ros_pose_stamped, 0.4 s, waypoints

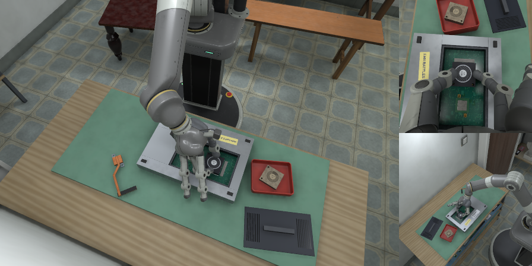R 602 222 59, 4 53 -85, 100 -8 0, 35, tips 0 -31 176, 30 126 156, 0 27 178, -30 127 155. Camera 932 271 793, -49 -14 -86, -29 96 1
pose: {position: {x: 0.6020, y: 0.2224, z: 0.0594}, orientation: {x: -0.707, y: -0.652, z: -0.202, w: 0.185}}
gripper: {position: 0.0346}
thumb: {thumb_x: 0.0000, thumb_y: -0.0305, thumb_z: 0.1757}
index: {index_x: 0.0303, index_y: 0.1256, index_z: 0.1560}
middle: {middle_x: 0.0000, middle_y: 0.0274, middle_z: 0.1780}
ring: {ring_x: -0.0303, ring_y: 0.1265, ring_z: 0.1550}

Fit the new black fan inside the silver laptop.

pose: {position: {x: 0.6014, y: 0.2221, z: 0.0543}, orientation: {x: -0.707, y: -0.652, z: -0.203, w: 0.185}}
gripper: {position: 0.0196}
thumb: {thumb_x: 0.0000, thumb_y: -0.0188, thumb_z: 0.1724}
index: {index_x: 0.0303, index_y: 0.1252, index_z: 0.1563}
middle: {middle_x: 0.0000, middle_y: 0.0086, middle_z: 0.1714}
ring: {ring_x: -0.0303, ring_y: 0.1267, ring_z: 0.1549}
